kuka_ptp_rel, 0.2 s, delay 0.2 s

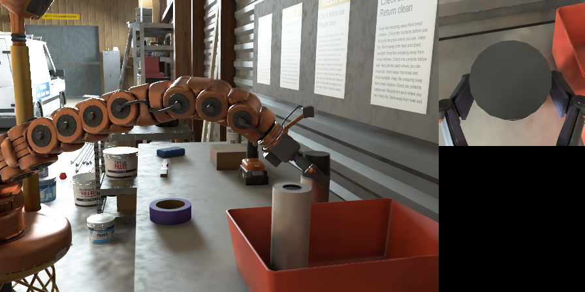R joints -3 21 -9 3 23 19 161, 858 333 148, 61 46 -64, 61 -80 0, 82. Torso joints 644. Camera 1208 -566 401, -56 81 -19, 82 57 1

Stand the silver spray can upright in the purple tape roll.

PTP_REL {A1 -0.08, A2 0.07, A3 0.05, A4 -0.10, A5 -0.18, A6 0.09, A7 0.12}
GRIP(32.6)
